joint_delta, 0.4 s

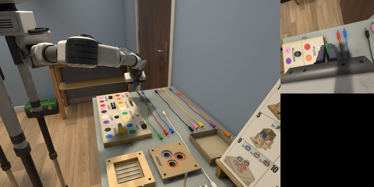R joints 62 100 -106 115 -59 49 -55, 673 67 874, -2 55 -84, 100 3 -1, 12. Torso joints 643. Base. Camera 455 -869 1285, 25 87 -43, 96 -28 -3

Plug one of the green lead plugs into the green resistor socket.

R524620512580418510727488
